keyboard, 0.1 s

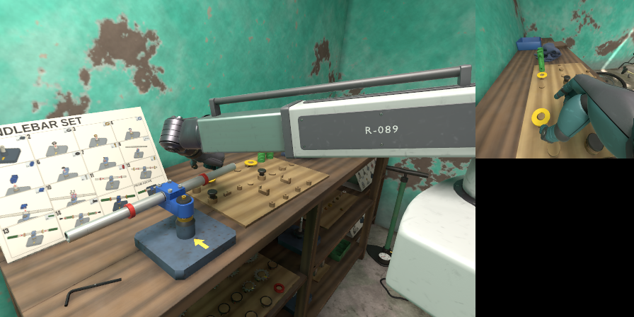R -91 339 831, -20 78 59, 93 -3 36, 37, tips 15 9 122, 15 86 123, 6 36 87, -8 31 78, -18 32 70. Base. Camera 433, 1 36 93, 100 -2 0

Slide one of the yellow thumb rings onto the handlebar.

> f12 w6 e1 j1
